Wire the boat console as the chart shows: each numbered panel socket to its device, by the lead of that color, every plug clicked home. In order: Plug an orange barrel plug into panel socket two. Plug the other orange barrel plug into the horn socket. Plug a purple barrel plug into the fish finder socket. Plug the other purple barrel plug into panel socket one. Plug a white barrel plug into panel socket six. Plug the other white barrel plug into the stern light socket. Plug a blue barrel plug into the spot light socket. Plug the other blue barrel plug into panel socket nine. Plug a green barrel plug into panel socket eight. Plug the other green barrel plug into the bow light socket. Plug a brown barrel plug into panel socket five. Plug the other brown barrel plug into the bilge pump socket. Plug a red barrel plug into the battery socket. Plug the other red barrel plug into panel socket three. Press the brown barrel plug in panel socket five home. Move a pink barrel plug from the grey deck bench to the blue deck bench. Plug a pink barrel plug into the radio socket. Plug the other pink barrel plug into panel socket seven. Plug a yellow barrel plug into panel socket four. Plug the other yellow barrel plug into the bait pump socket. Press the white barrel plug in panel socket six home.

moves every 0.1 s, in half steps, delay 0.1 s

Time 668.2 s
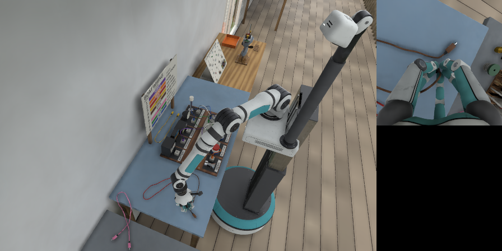C548 R513834389527594480419511443014t500485647i514496647m509512647r493514647l487493647e556703441

R503502504498500502500l501506498
R502500502506500511500i498500499r500498500
R502502502513502516500r501501500l499500500
R503502504516502519500i497500499r501501500l499498501
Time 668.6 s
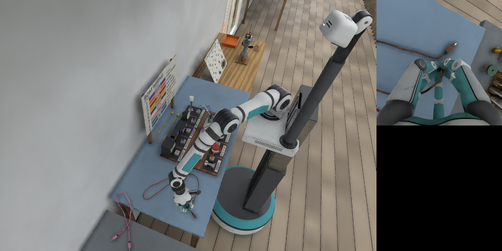C548 R513835389525595481419510443013t500485647i515495647m509512647r490511646l487498646e557701440

R500500502516500519500
R500500502510500512500
R502498500503500506500
hold
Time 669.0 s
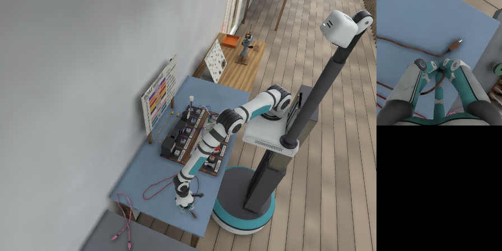C548 R512836390514598489417506444013t500485647i513495647m509512647r491511646l486496647e559698437

hold
R503496504502500502500t500502500i498501500m499498500r501499500l502500500
R503494504503500504500t500501499i498501499m499498499r501499499l502500499
R502494502505500507500t500505498i494503497m496494497r504495497l507502497
